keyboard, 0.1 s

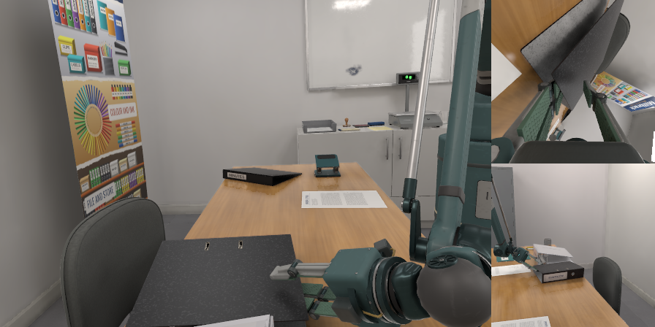R 64 371 612, -59 36 72, -53 -85 0, 48. Camera 434, -1 20 98, 100 6 0

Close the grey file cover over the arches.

> d6 r1 w21 l4
